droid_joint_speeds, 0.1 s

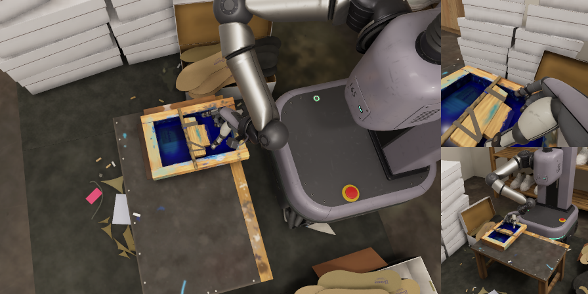R joints 76 26 61 120 35 114 24, 409 -92 332, 64 2 -77, 4 -100 1, 54, tips 12 -6 104, 12 85 105, 5 36 63, -9 34 56. Torso joints 284. Camera 501 256 1259, -11 -30 -95, -97 24 4

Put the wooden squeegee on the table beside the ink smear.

[0.15, -0.21, -0.32, -0.21, 0.13, -0.30, 0.19, 0.34, 0.003, 0.015, -0.002, 0.000, -0.015, 0.000, 0.000, 0.000, 0.000, 0.000, 0.000, 0.000, -0.005]
